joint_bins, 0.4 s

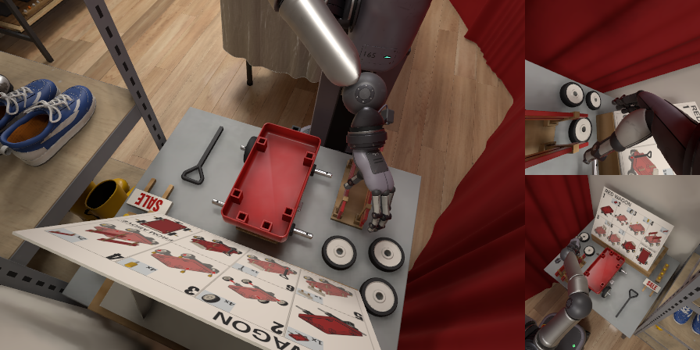R joints 137 26 44 105 79 31 -132, 564 -18 132, 27 -11 -96, 79 59 16, 81, tips 13 -10 103, 18 88 105, 3 89 106, -11 90 102. Torso joints 650. Base. Camera 846 -149 653, -50 -11 -86, -21 98 0

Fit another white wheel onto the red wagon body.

117 77 129 99 112 141 117 255 128 128 128 128 128 128 128 128 128 128 128 128 128 128 128 128
